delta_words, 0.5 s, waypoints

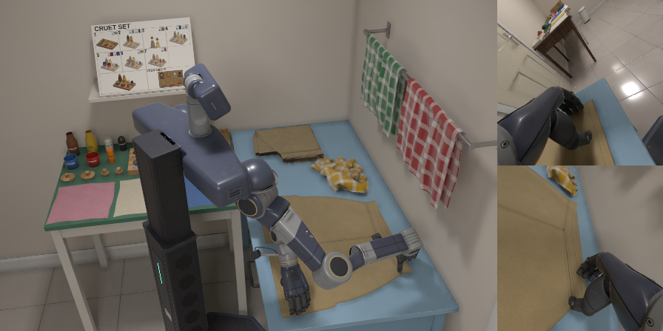R 474 1319 1278, 0 100 0, 35 0 94, 46, tips 14 16 124, 21 77 125, 4 77 125, -12 78 122, -27 80 109. L 77 1319 1109, 0 100 0, -26 0 97, 46, tips 15 -16 124, 21 -77 125, 4 -77 125, -12 -78 122, -27 -80 109. Base. Camera 2117, -3 57 82, 100 4 0

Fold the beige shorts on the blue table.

R down 6 open 1t501500501i500500500m500500500r500500500l500500500 L down 6 near 1 open 1t501499501i500500500m500500500r500499500l500500500 B500500500
